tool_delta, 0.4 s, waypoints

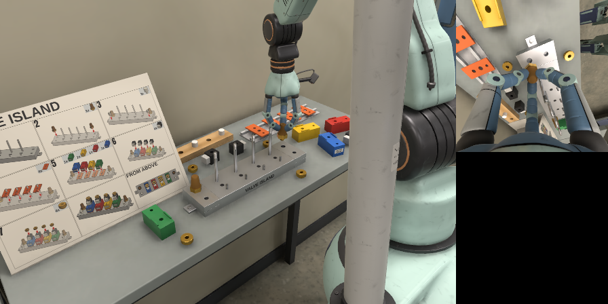R 133 487 892, 4 100 -7, -21 -6 -97, 14, tips 0 -15 146, 13 8 147, -12 7 146. Base. Camera 586, -2 54 84, 100 3 0

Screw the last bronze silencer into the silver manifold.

R503498511501501496487t500507497i493494496m507496496 B500500500
